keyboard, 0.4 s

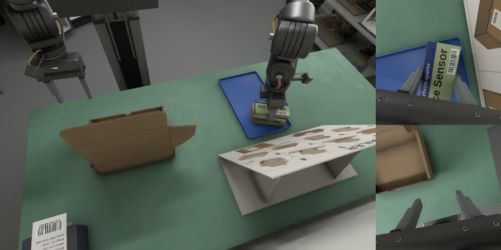R -310 480 363, 5 97 -23, -97 0 -23, 70. L 320 579 402, 24 97 -3, -15 0 -99, 58. Base. Camera 629, 4 87 49, 100 -4 0

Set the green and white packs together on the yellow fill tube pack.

L> d1 f5 s5 q2 z12
